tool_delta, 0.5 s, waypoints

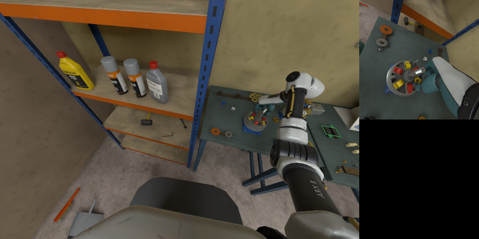R 445 516 432, 9 99 -10, -76 13 64, 8, tips 15 30 125, 15 63 125, 6 44 68, -10 41 60, -22 41 54. Base. Head 9 51. Camera 604, -1 79 61, 100 1 0

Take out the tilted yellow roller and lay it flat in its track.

R500498489500500500492t500507498i501493498m500500500r500500500l500499501 B500500500
